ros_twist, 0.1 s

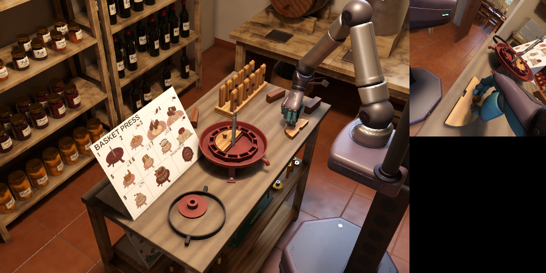R 373 -45 36, -9 0 -100, -5 100 0, 19, tips 15 31 123, 23 65 124, 6 65 124, -10 40 65, -21 39 59. Base. Camera -141 1279 1119, 46 -61 -65, -80 -60 0

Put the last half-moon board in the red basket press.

twist: {linear: {x: 0.000, y: 0.000, z: 0.000}, angular: {x: 0.00, y: 0.00, z: 0.00}}
gripper: {position: 0.016}
thumb: {thumb_x: 0.000, thumb_y: 0.000, thumb_z: 0.000}
index: {index_x: 0.000, index_y: 0.000, index_z: 0.000}
middle: {middle_x: 0.000, middle_y: 0.000, middle_z: 0.000}
ring: {ring_x: 0.000, ring_y: 0.000, ring_z: 0.000}
little: {little_x: 0.000, little_y: 0.000, little_z: 0.000}
cmd_vel: {linear: {x: 0.000, y: 0.000}, angular: {z: 0.00}}
